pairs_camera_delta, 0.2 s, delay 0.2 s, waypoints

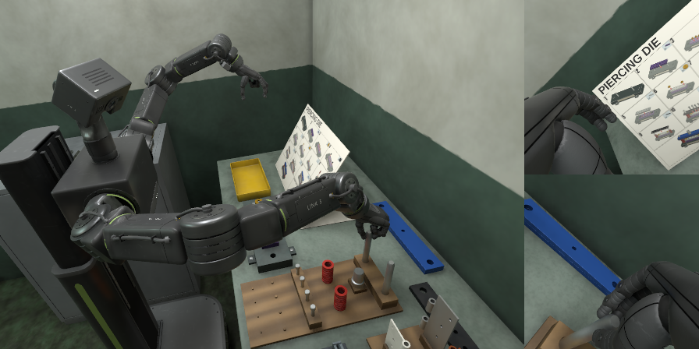R 269 151 750, 9 83 54, 98 -18 11, 10, tips 13 27 104, 20 48 105, 5 50 105, -8 34 53, -18 33 48. L -30 -290 1097, 9 84 54, -98 17 -11, 65, tips 13 0 104, 20 -78 105, 5 -78 105, -8 -34 56, -18 -33 50. Base. Camera 680, -9 -84 -54

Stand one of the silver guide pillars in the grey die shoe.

R: position x=-15 y=-60 z=-29 rotation rx=-0.1 ry=+0.0 rz=+0.6 grip=-10 thumb thumb_x=+1 thumb_y=+13 thumb_z=-4 index index_x=-1 index_y=-6 index_z=-2 middle middle_x=-1 middle_y=-6 middle_z=-2 ring ring_x=+0 ring_y=+0 ring_z=-3 little little_x=+1 little_y=+0 little_z=-3 | L: position x=-1 y=+0 z=+1 rotation rx=-0.1 ry=+0.0 rz=+0.0 grip=+1 thumb thumb_x=+0 thumb_y=+1 thumb_z=+0 index index_x=+0 index_y=-1 index_z=+0 middle middle_x=+0 middle_y=+0 middle_z=+0 ring ring_x=+0 ring_y=+0 ring_z=-1 little little_x=+0 little_y=+0 little_z=-1 | base forward=+0 left=+0 turn_left=+0.0
